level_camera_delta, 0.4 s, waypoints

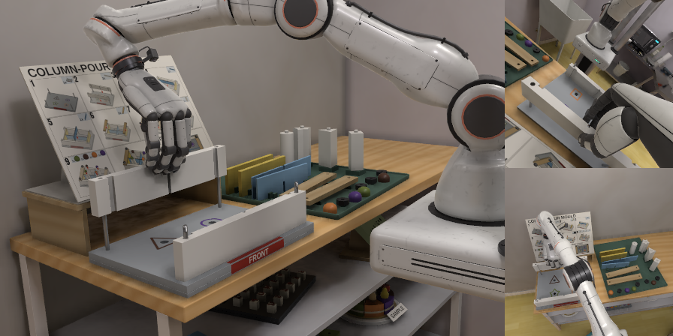R -194 259 1163, -10 99 8, 83 13 -54, 17, tips 21 47 177, 30 86 179, 6 84 178, -18 81 173, -39 82 156. Base. Camera 426, -1 23 97, 100 4 0

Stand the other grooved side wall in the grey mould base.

R500519500500500500485t498521493i499484495m500495498r501496498l500500500 B500500500
